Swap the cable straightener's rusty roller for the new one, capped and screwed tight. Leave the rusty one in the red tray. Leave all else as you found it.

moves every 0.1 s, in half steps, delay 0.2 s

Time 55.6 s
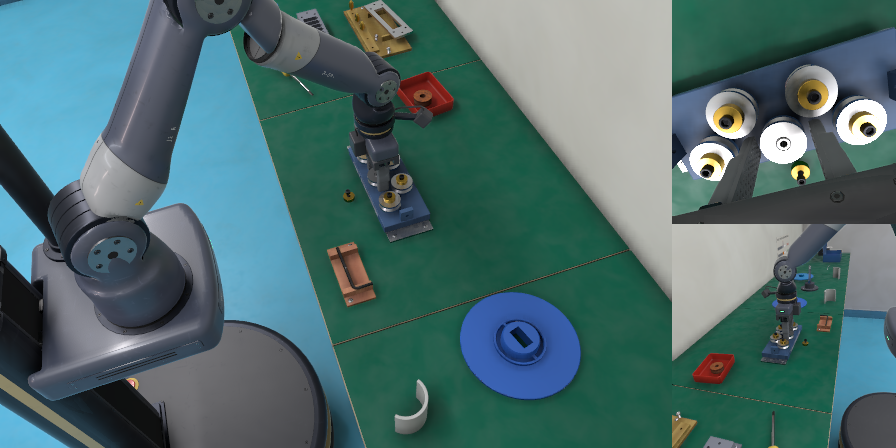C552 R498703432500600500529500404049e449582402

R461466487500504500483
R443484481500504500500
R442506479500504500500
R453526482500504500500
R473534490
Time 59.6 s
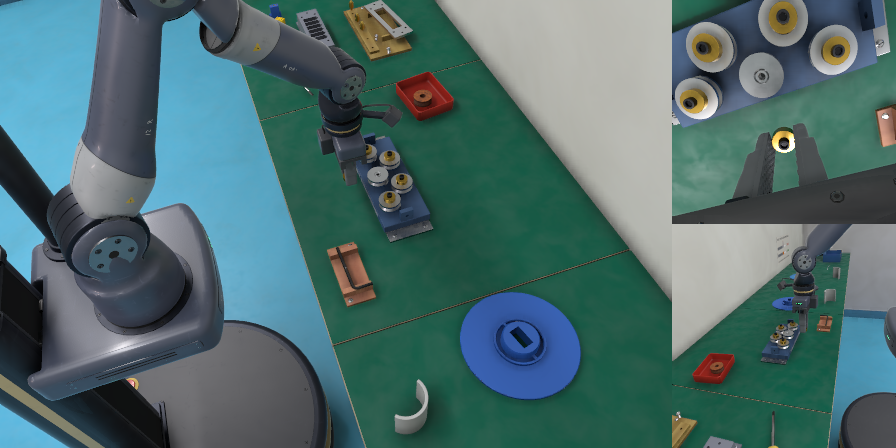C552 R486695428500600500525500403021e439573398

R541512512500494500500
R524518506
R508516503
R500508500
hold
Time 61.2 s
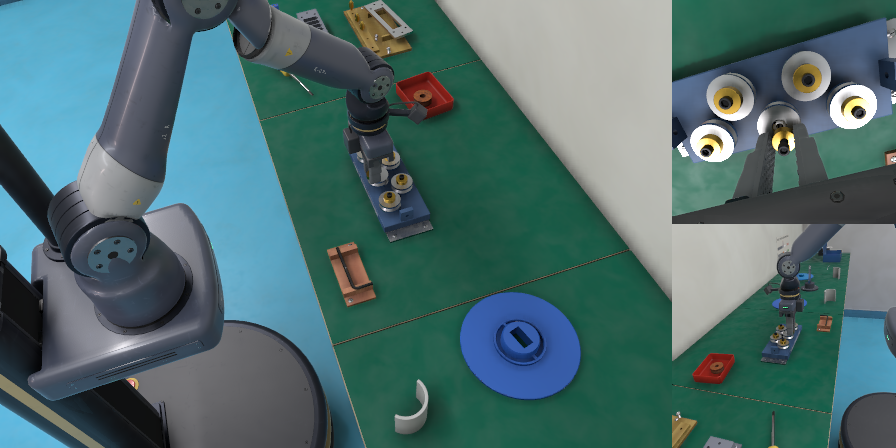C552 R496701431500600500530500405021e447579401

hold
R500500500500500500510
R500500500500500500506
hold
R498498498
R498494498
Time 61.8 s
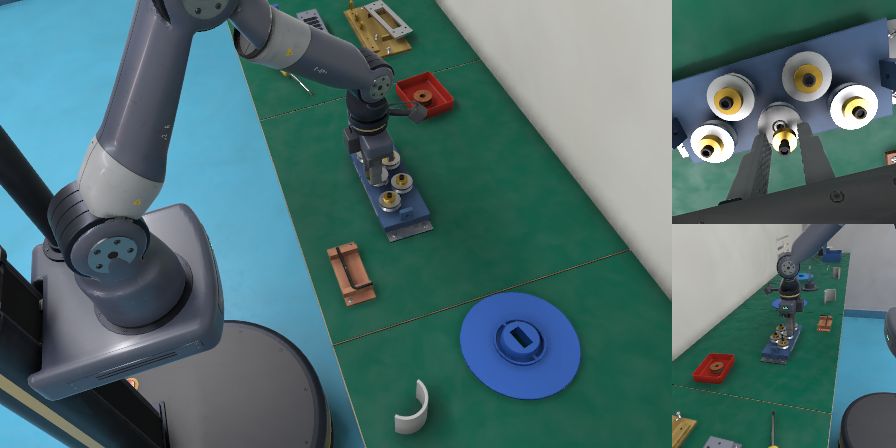C552 R496701431500600500530500405027e447580401

R498488498
R498484498
R498482498
R498486498
hold
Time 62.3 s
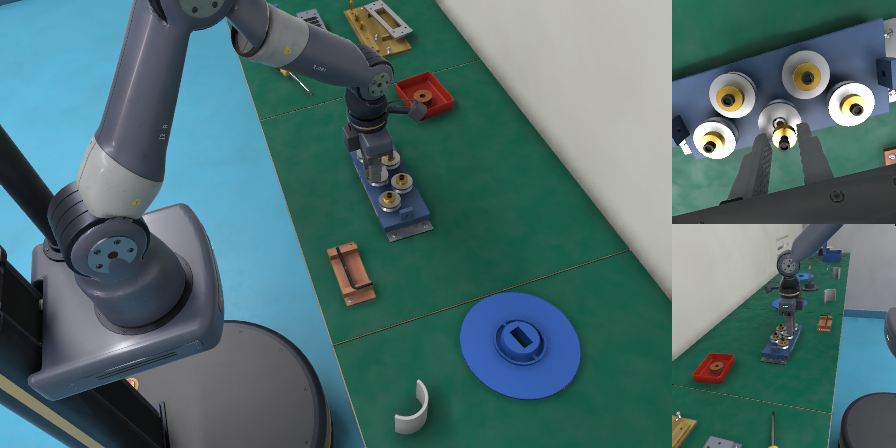C552 R496699431500600500530500405027e446579400

hold
R500498498500500500495
hold
R498498498500500500495
hold
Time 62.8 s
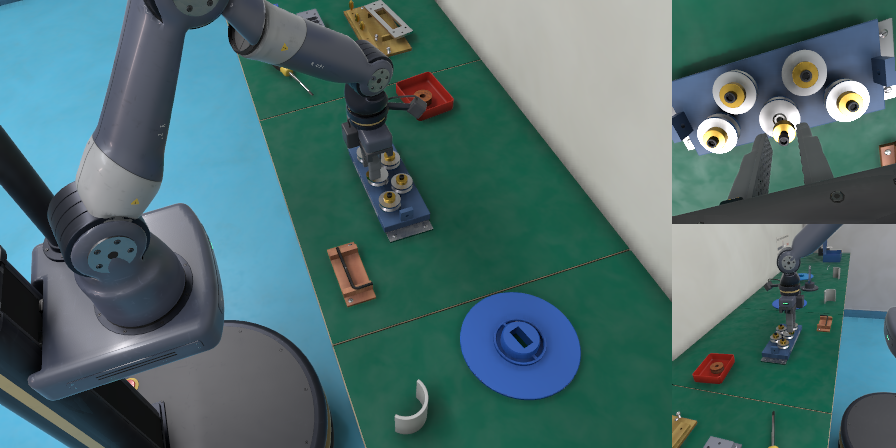C552 R495697431500600500530500405022e445578400

R498500500500500500495
hold
R500498498500500500497
hold
R500498498502500500497
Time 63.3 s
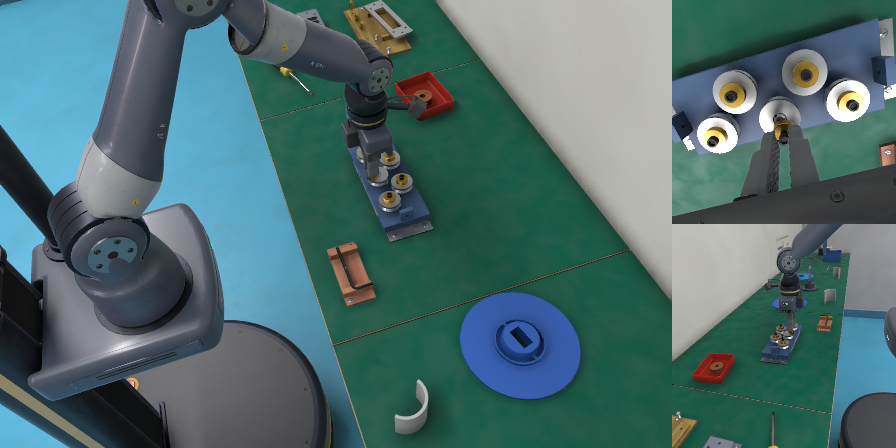C552 R495697431500600500530500405012e445578400

hold
hold
hold
hold
R502496500
R506494501
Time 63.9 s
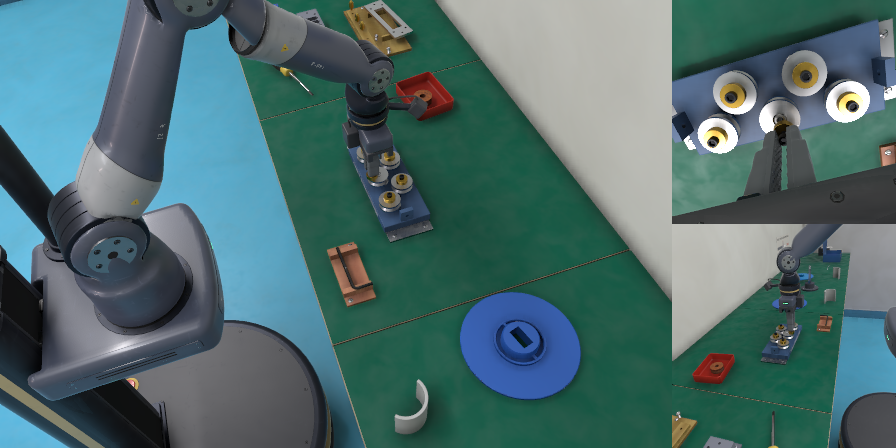C552 R496697431500600500530501405009e445578400

R512496503
R512500503
R510500503
R504504500
R500506498500504500500
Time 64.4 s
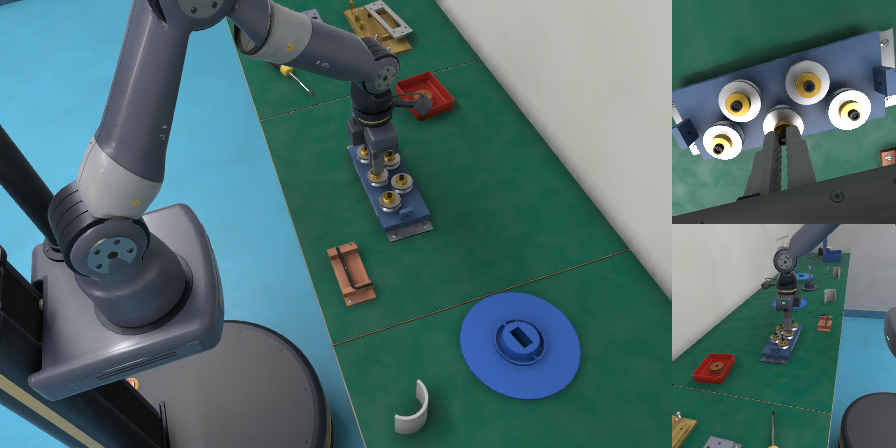C552 R498697432500600500530500405009e446579400

R498506498500526500500
R500504498500548500500
R500502498500558500500
R500500498498554500500
R500500498498534500500
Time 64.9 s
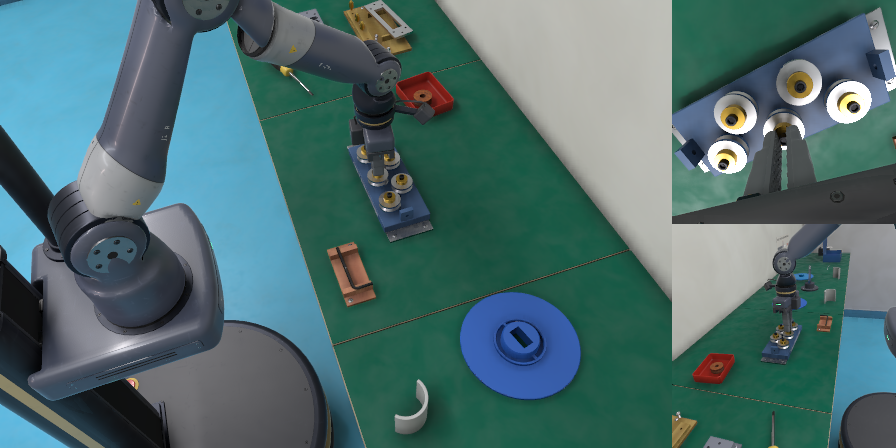C552 R498698432499600500506500400009e447580401

hold
hold
R500500498500548498500
R500500498500598500500
R500500498500616500500
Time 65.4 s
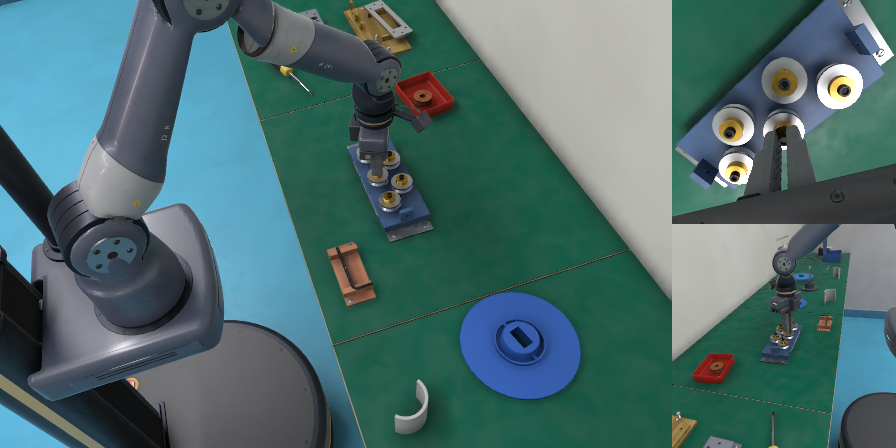C552 R498698432500600500481500402009e447580401

R500500498500616500500
R500500498500620500500
R500500498498618500500
R500500498498618500500
R500500498500620500500
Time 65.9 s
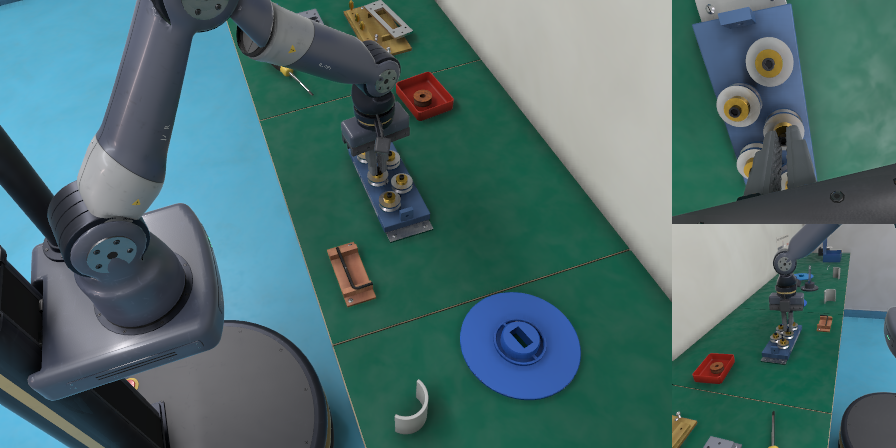C552 R498698432500600500404500471009e447580401

R500500500500618500500
R500500498500620500500
R500500498500620500500
R500500498500620500500
R500500498500616500500
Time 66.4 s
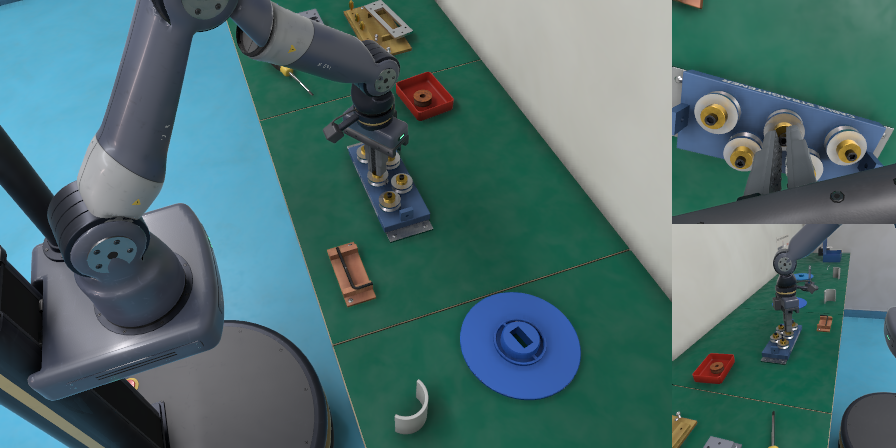C552 R498698432500600500432500574009e447580401

R500500498500618500500
R500500498500620500500
R500500498500620500500
R500500498500618500500
R500500498500620500500
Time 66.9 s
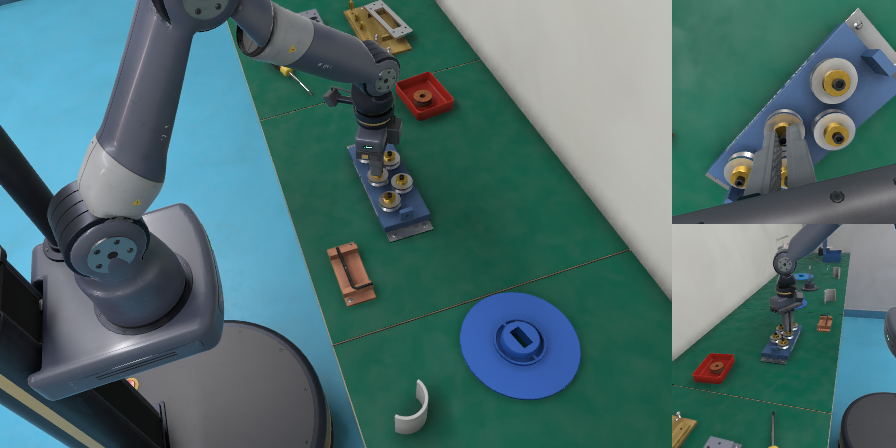C552 R498698432500600500535500594009e447580401

R500500498500618500500
R500500498500620502500
R500500498500618502500
R500500498498616500500
R500500498498618500500
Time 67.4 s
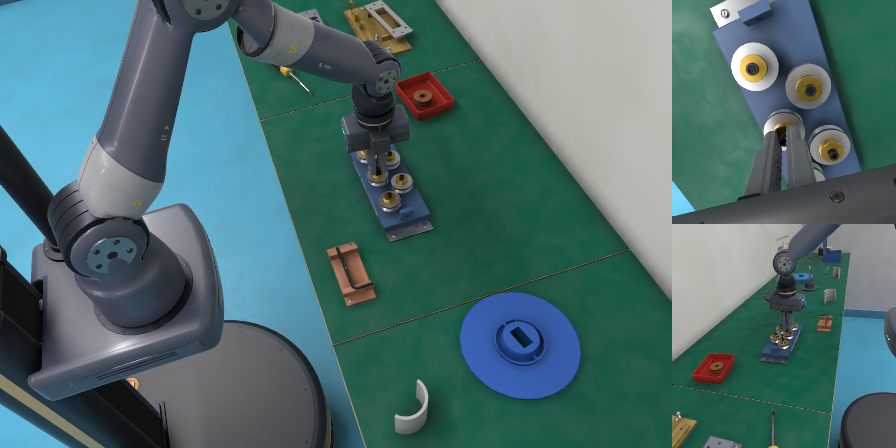C552 R498698432500600500600500509009e447580401

R500500498500602500508
R500500498500520500500
R500498498500432500500
R498498498500390500500
R498498498502382500500
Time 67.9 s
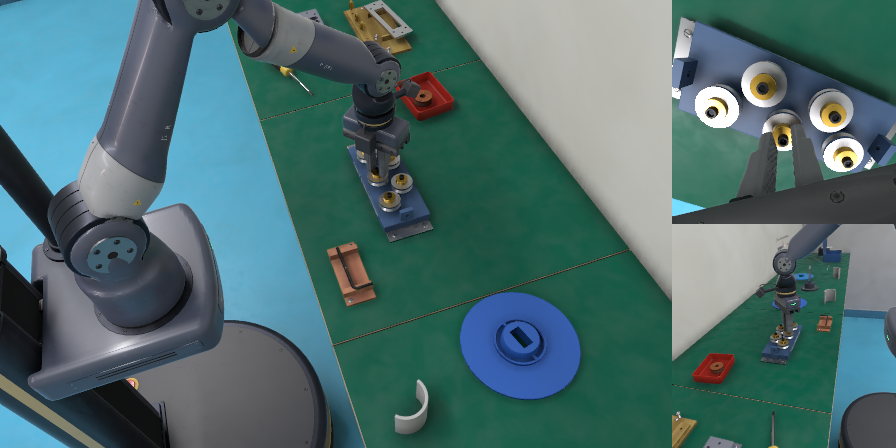C552 R498699432500600500587500451017e448580401

R498498500502384500500
R500498498500382498500
R500498498500380498500
R498498498502382500500
R498498500502382500500
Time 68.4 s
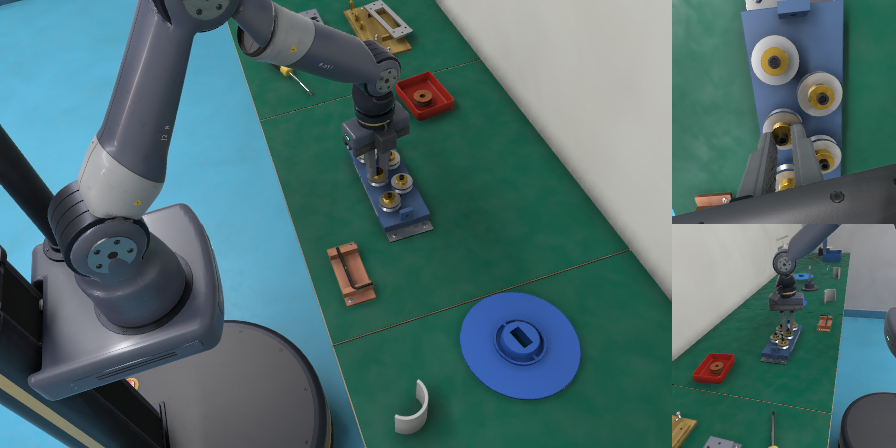C552 R498698432500600500583500556017e447580401

R498498498500380500500
R498500498500384500500
R500500498500382500500
R500498498502380498500
R498498500502380498500
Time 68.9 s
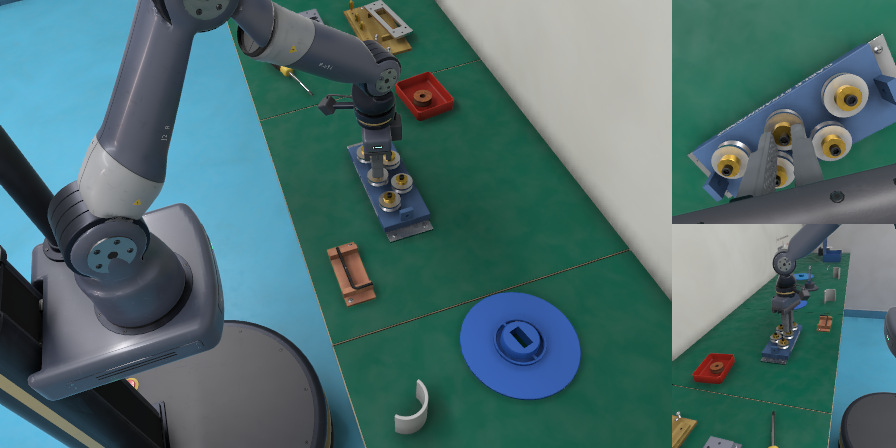C552 R498698432500600500488500599017e447580401

R498498498500382500500
R498498498500382500500
R500498498500380500500
R500498498500382498500
R498500500502382500500
